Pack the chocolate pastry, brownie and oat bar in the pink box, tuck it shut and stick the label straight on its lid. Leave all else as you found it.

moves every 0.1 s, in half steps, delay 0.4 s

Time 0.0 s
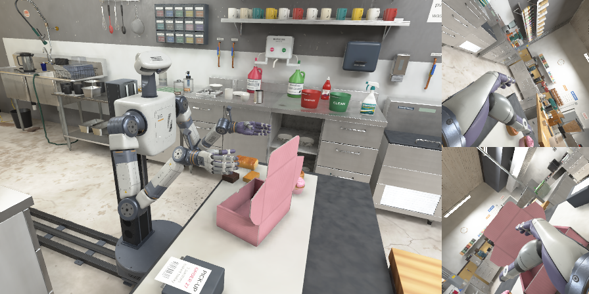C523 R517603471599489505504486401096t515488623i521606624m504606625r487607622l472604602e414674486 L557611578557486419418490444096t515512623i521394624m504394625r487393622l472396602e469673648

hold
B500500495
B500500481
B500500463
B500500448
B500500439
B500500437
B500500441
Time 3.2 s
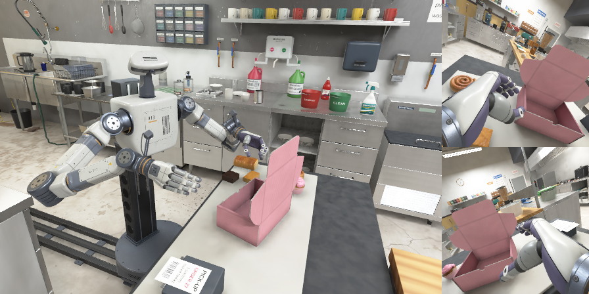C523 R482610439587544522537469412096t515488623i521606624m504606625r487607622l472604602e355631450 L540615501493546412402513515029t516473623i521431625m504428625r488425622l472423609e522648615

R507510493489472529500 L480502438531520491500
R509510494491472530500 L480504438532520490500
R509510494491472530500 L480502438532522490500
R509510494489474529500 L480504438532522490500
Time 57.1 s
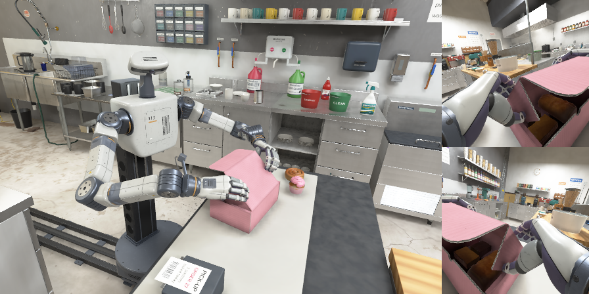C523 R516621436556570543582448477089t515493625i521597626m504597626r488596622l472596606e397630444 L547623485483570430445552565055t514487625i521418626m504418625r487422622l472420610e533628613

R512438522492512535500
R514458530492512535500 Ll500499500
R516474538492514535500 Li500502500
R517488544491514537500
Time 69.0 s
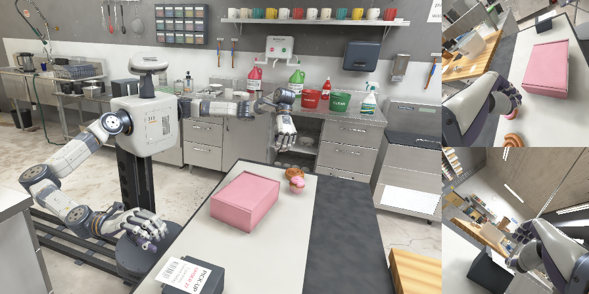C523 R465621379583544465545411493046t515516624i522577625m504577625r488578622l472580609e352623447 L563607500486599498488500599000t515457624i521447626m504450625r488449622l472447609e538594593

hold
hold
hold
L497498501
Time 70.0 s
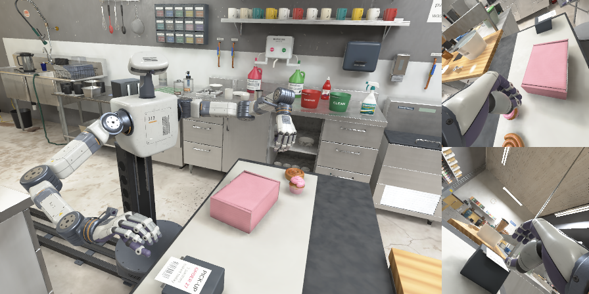C523 R463621376584542466543410495046t515516624i522577625m504577625r488578622l472580609e352624447 L562607501486599498488500599000t515457624i522447626m504450625r488449622l472447609e538594593

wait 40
Li500502499
hold
R501508498t500505500i499496500m500495500r500495500l500495500
R505522496 Lt500497499
R509538494t500505500i500496500m500495500r500494500l500495500
R511548490t500504500i500496500m500495500r500495500l500495500
R515548488500502500500t500504500i500496500 Li499503499
R520538487t500504500i500496500l500497500
R525526487t501507499m500498500
R524516489t500502500m500499500
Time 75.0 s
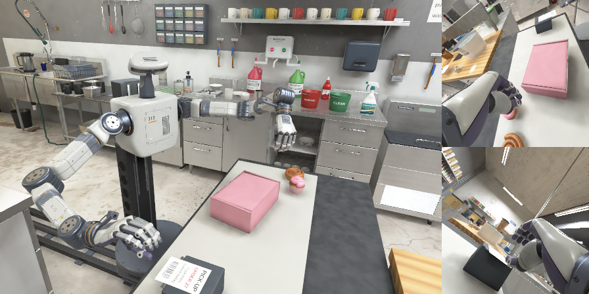C523 R464625376584542466543410495038t515520624i521573625m504573625r488573622l472575609e354626447 L562607501486599498488500599000t515456624i522446626m504450625r488449622l472447609e538594593

R522510491t501507498i500497499m500498499
R521506492t500498500i500500501m500501500
R518504495m500501500
R509500496i500501501
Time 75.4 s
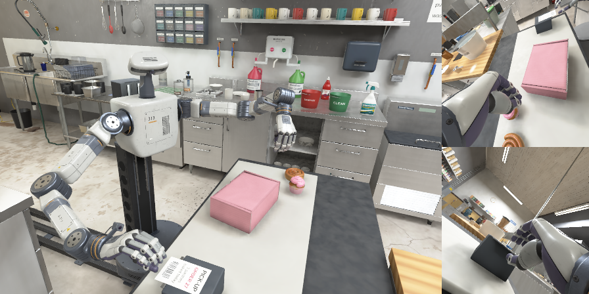C523 R467633373584542465543410495028t515525624i521569625m504569625r488569622l472571609e360631447 L562607501486599498488500599000t515456624i521446626m504450625r488449622l472447609e538594593

hold
L500500500
Lt500498499
Rt500503500i500494499m500496500r500494500l500495500
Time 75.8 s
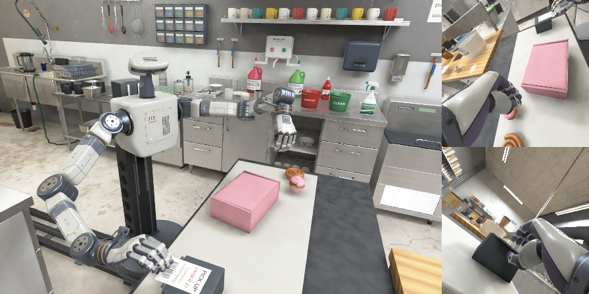C523 R472634371584542465543410495026t515527624i521568626m504568625r488569622l472571609e365632446 L562607501486599498488500599000t515456624i521446626m504450625r488449622l472447609e538594593

Rt500504500
Ri500494500m500496501r500494500l500495500
Rt500503500i500496500m500496500r500494500l500495500 Li500502499
Rt500503500i500496500m500495500r500494500l500495500
Ri500495500m500494500r500494500l500495500
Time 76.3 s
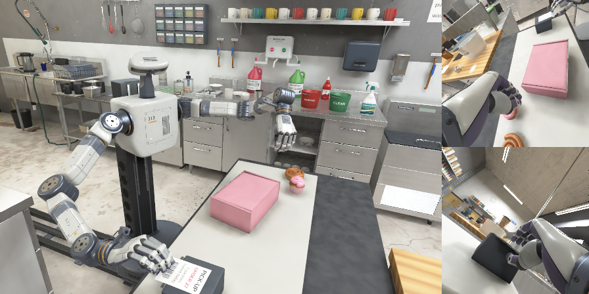C523 R472634371584542465543410495026t515526624i521567626m504568625r488568622l472570609e366632446 L562607501486599498488500599000t515457624i521447626m504450625r488449622l472447609e538594593

Rt500503500i500496500m500495500r500494499l500495500
Rt500503500i500495500m500495500r500494499l500495500
Rt500504500i500495500m500495500r500495500l500495500
Rt500504500i500495500m500495500l500495500
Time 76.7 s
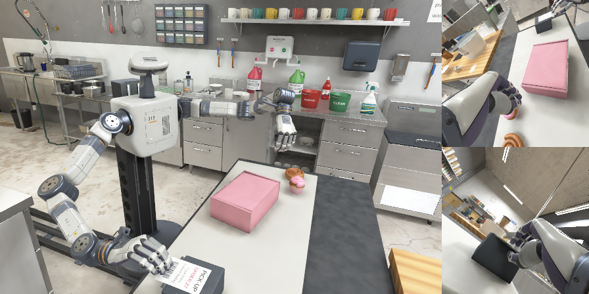C523 R472634371584542465543410495016t515530624i521560625m504562625r488560622l472563609e366632446 L562607501486599498488500599000t515457624i521446625m504450625r488449622l472447609e538594593

Rt499504501i500500499m500495500l500496500 Lt500497499
Rt499504500i500501499 Li500503499
R500500500t500505500m500499499
R497486501t500505500m500499499r500499500l500499500
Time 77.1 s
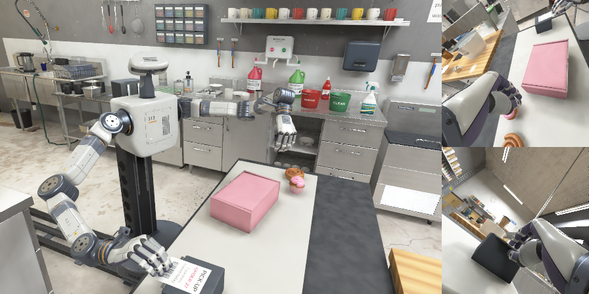C523 R472634371584542465543410495005t516534624i521555626m504555626r488552622l472556609e366632446 L562607501486599498488500599000t515457624i521446625m504450625r488449622l472447609e538594593

R495468504t501506498i500497499m500497498r500497500l500497500 Li499503499
R497448512t501509496i500495498m500495498
R504436524t501511495i499493498m500494498r500497499
R521428542500502500500
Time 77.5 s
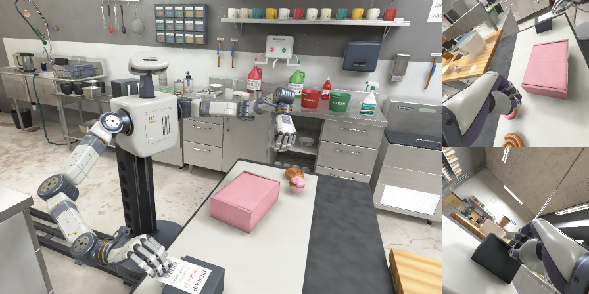C523 R472634371584542465543410495001t515538625i521555625m504552626r488551622l472553609e366632446 L562607501486599498488500599000t515457624i522447625m504450625r488449622l472447609e538594593

R540430560500506500500r500498499
R552436575500506500500l500499500
R557444583500506500500
R558458588501506498500
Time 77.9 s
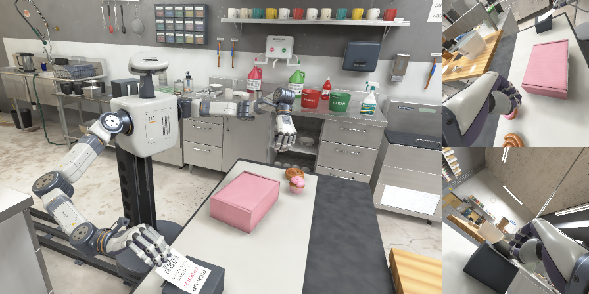C523 R472623374584542465543410495000t515541623i521554625m504551625r488548622l472550609e361626445 L562607500486599498488500599000t515457624i521446625m504450625r488449622l472447609e538594593

R559474594501506498500
R559490594500504500500
R560498597500504500500e539538506
R559502598500504500500
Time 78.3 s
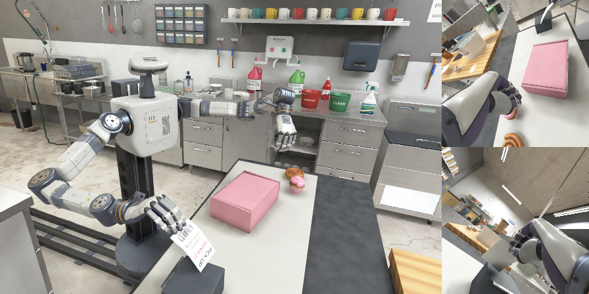C523 R481612387582542462543410493000t515541624i520553625m504551625r488546621l472549609e360625445 L562607501486599498488500599000t515457624i521446625m504450625r488449622l472447609e538594593

R559502598498504499500 L499500497
R559502598498504499500t500510497 L491504487i500502499
R559504598500504500500 L482510472
R559504598500504500500e575536519 L473516457
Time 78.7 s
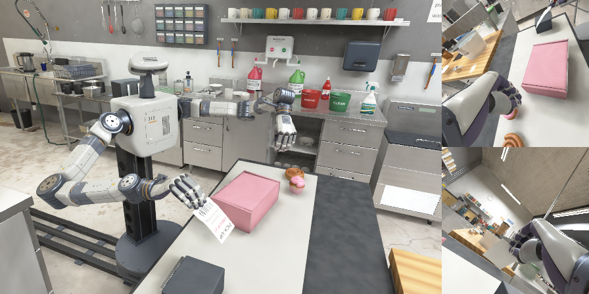C523 R493609407581542459543410491000t515541624i520553625m504551625r488546621l472549609e366632446 L562607501486599498488500599000t515457624i521446625m504450625r488449622l472447609e538594593

R560502597500504500500 L468518449
R559502598500506500500i500493498 L465520447
R559502598500506500500 L465520447500498500500
R559502598500504500500 L465520447
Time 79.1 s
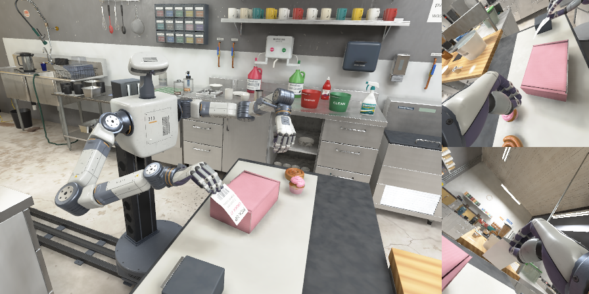C523 R506609429579542456542410490000t515541624i520554625m504551626r488546621l472549609e383643450 L560608497486599498488500599000t515457624i521446625m504450625r488449622l472447609e538595589

R556502594500504500500e586526547 L465520447
R545504578e570516539 L469518452
R533502556500502500500e551510532 L475514461
R519502531t499510496e529506518 L484508476
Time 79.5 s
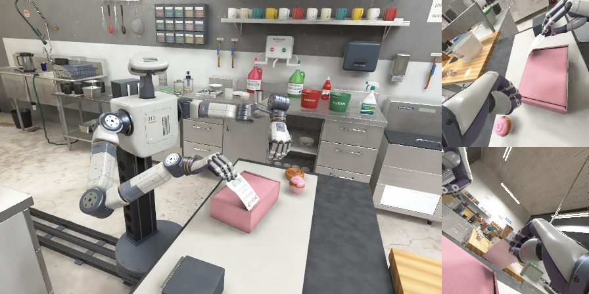C523 R516610447578542453542410488000t515541624i521553625m504551626r488546621l472549609e396649456 L554612488486599499488500599000t515457624i521446625m504450625r488449622l472447609e536596584

R507500511 Li500503499
hold
hold
L500500500
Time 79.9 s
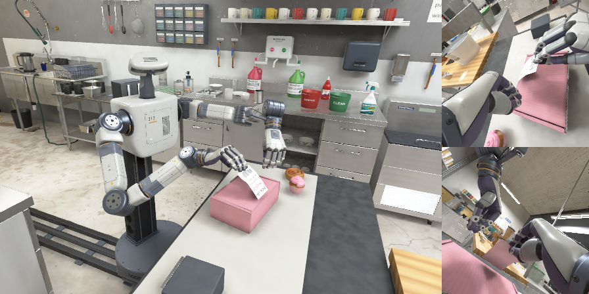C523 R527610464576542451541410487000t515541624i521553625m504551626r488546621l472549609e412654465 L547616477486599499488500599000t515457624i521446625m504450625r488449622l472447609e533596576

R499500502
R495508508499500502500
R488518516495498504500
R486526515497498505500
R488532511500500504500
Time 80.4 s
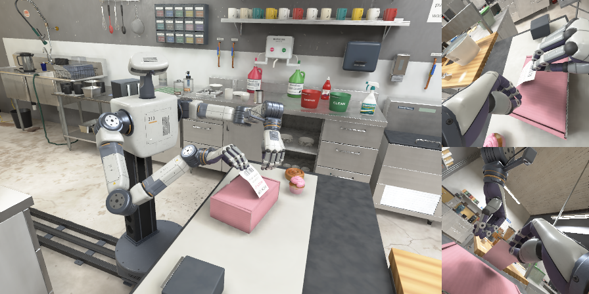C523 R527610464576542451541410487000t515541624i521553625m504551626r488546621l472549609e412654465 L547616476486599498488500599000t515457624i522446625m504450625r488449622l472447609e533597576

R487532509504500505500
R486532510505500508500
R487526509506500509500 L491506487
R490522508505500510500 L481510474
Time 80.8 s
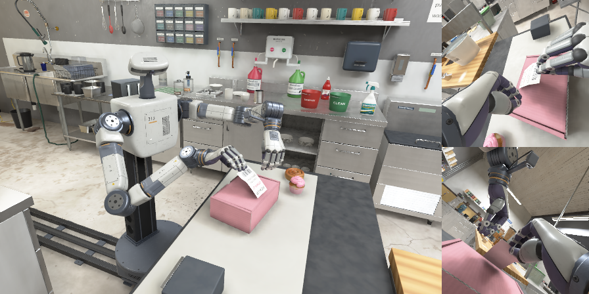C523 R525613467576543451543411489000t515541624i521553625m504551626r488546621l472549609e410655465 L547616476486599498488500599000t515457624i522446625m504450625r488449622l472447609e533597575

R490520505507500511500 L472518461
R491518504505500510500 L468520454e484500466
R495512504506500506500 L467522451e481498462
L467520451
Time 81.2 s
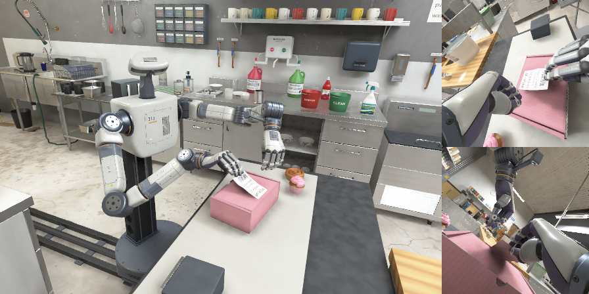C523 R522620469573548452548413486000t515541624i521553625m504551626r488546621l472549609e407658467 L546616475486599498488500599000t515457624i522446625m504450625r488449622l472447609e532597574

R500500500 L469524455
L474526462
L483528478
L492528490
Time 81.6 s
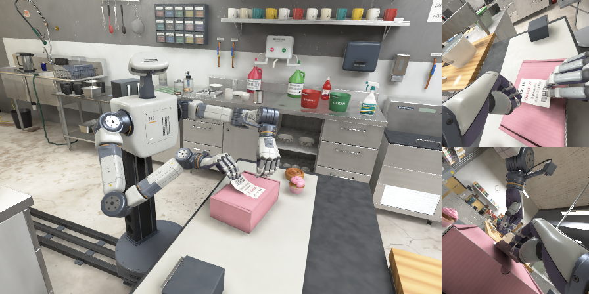C523 R520623470571554454553417483000t515541624i521553625m504551626r488546621l472549609e406657466 L540620467486599499488500599000t515457624i522446625m504450625r488449622l472447609e530597568

Rt498510497i500493497 L499526497
L500524500
L500514500
hold
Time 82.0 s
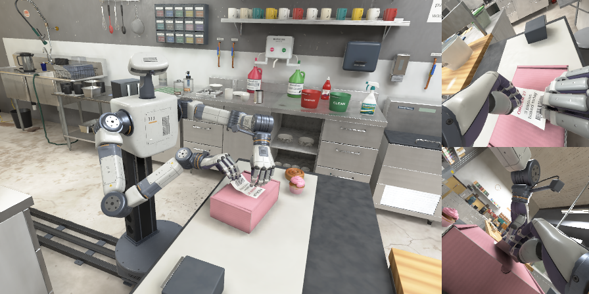C523 R520623470570555455553417483000t515541624i521553625m504551626r488546621l472549609e406658466 L535625459486599499488500599000t515457624i522446625m504450625r488449622l472447609e526599562

Lt501493498i499505499m500501500
Lt501489496i499507498m500502499
hold
Rt499506498i499496498m500498499 Lt501489496i499507497
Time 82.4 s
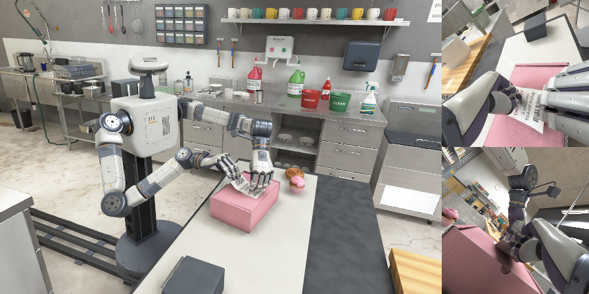C523 R520623470570554454553417483000t515541624i521552625m504551626r488546621l472549609e406658466 L535629459487599498488500599000t515456624i522446625m504451625r488449622l472447609e526601562

Rt500501500i500499500m500499500
Rt500498500i500502500m500502500r500502500l500502500
Rt500496500i500504500m500504500r500505500l500504500
Rt500491500i500510500m500511500r500516502l500510500
